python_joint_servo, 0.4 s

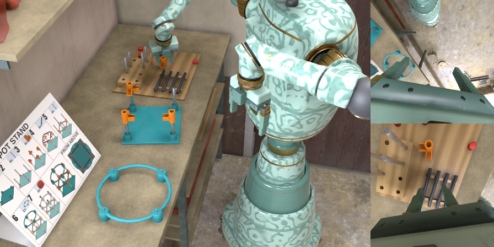R joints 80 88 -102 118 -142 94 104, 305 -486 114, -6 -25 -97, -99 12 3, 44. L joints 147 60 -120 131 154 -107 111, 312 252 379, 0 0 -100, -23 97 0, 110. Torso joints 417. Base. Camera 807 1109 1228, -26 -71 -66, -93 37 -4
right.servo_j([1.399, 1.536, -1.785, 2.059, -2.473, 1.641, 1.819])
right.gripper.move(0.044)
left.servo_j([2.570, 1.052, -2.088, 2.287, 2.693, -1.869, 1.937])
left.gripper.move(0.110)
torso.move(0.417)
base.move(0.000, 0.000, 0.000)

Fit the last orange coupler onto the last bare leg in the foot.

right.servo_j([1.329, 1.617, -1.790, 1.845, -2.421, 1.506, 1.861])
